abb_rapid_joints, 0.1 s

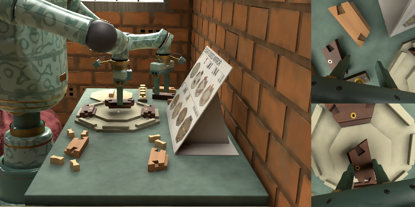R joints 78 3 -102 96 100 -96 113, 344 53 889, -1 0 -100, -22 97 0, 42. L joints 46 35 -46 91 94 -122 50, 484 245 883, 0 0 -100, -49 -87 0, 60. Torso joints 376. Base. Camera 611 -1245 1284, -10 95 -29, 99 11 2
T_ROB_R: MoveAbsJ [77.7,3.1,-101.5,96.2,100.4,-96.0,112.6], vmax, fine, tool0;
T_ROB_R: g_MoveTo 41.6;
T_ROB_L: MoveAbsJ [45.9,35.1,-46.5,91.3,93.6,-121.9,50.2], vmax, fine, tool0;
T_ROB_L: g_MoveTo 59.6;
Set_torso [376.4];
Set_base [0.0,0.0,0.0];

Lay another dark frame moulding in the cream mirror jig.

T_ROB_R: MoveAbsJ [76.9,-5.6,-101.2,88.0,101.2,-96.0,115.0], vmax, fine, tool0;
T_ROB_R: g_MoveTo 31.4;
T_ROB_L: MoveAbsJ [45.2,38.2,-43.7,89.1,93.6,-120.2,53.5], vmax, fine, tool0;
Set_base [0.1,0.0,0.0];
